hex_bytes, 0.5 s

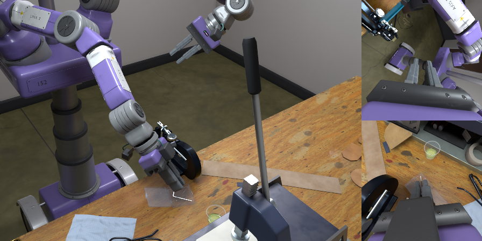R 18 710 706, 58 77 -25, -27 -10 -96, 9. L 8 478 993, -75 66 -10, -65 -70 29, 20. Camera 765, 2 58 81, 100 -4 0

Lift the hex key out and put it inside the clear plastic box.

76181A3907F580680076A800800800800800800C8C
